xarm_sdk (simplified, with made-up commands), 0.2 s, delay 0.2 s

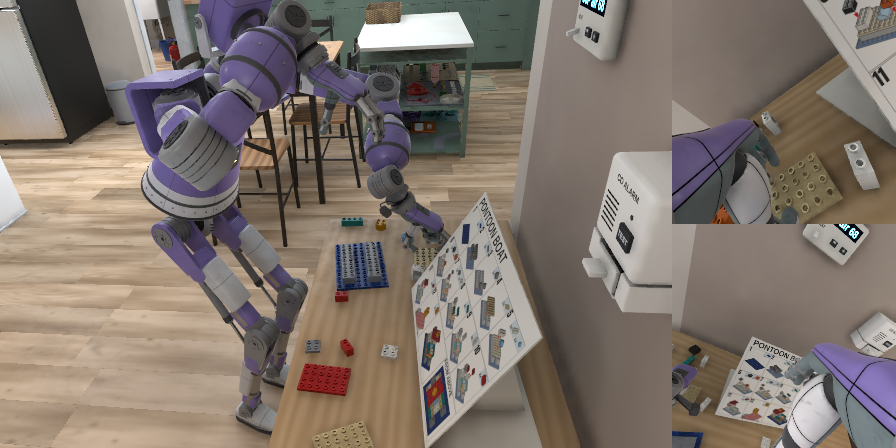R 444 -153 420, 0 0 -100, 100 0 0, 96, tips 15 -12 123, 21 106 124, 4 106 125, -13 107 122. L 555 43 26, 0 0 -100, -96 -27 0, 33, tips 15 -14 109, 15 -80 110, 6 -44 74, -10 -40 66. Base. Camera 789 -979 761, -37 77 -52, 92 39 -7
right.set_servo_cartesian([443.5, -152.6, 419.6, -180.0, -0.1, 90.0])
right.set_gripper_position(850)
right.move_thumb(15.0, -12.0, 123.1)
right.move_index(21.1, 105.6, 124.2)
right.move_middle(4.0, 106.3, 125.3)
right.move_ring(-12.5, 106.7, 121.6)
left.set_servo_cartesian([555.3, 42.9, 25.8, 179.7, -0.1, -74.1])
left.set_gripper_position(292)
left.move_thumb(15.2, -13.9, 109.3)
left.move_index(15.4, -80.0, 110.2)
left.move_middle(6.4, -43.7, 74.0)
left.move_ring(-9.9, -40.4, 65.6)
base.move(0.0, 0.0, 0.0)

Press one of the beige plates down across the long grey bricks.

right.set_servo_cartesian([443.7, -152.7, 419.8, -180.0, -0.1, 90.0])
left.set_servo_cartesian([555.3, 42.9, 3.4, 179.8, -0.1, -74.1])
left.move_index(14.9, -79.7, 110.0)
left.move_middle(6.2, -43.5, 73.9)
left.move_ring(-9.9, -40.2, 65.5)
base.move(0.0, 0.1, 0.0)
